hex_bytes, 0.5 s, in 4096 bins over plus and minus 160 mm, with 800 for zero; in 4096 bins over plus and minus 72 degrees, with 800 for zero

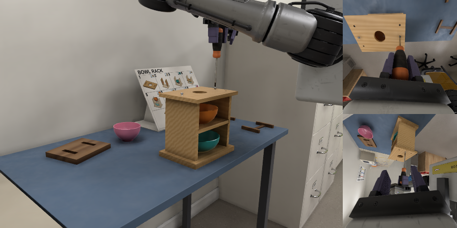R 226 -38 1210, -31 74 -60, 95 21 -23, 50. L 159 -26 985, 0 100 0, 81 0 58, 29. Base. Camera 368, 0 24 97, 100 -1 0

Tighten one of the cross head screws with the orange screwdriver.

80080080080080080077E80380F7FE802803162FFF800800800
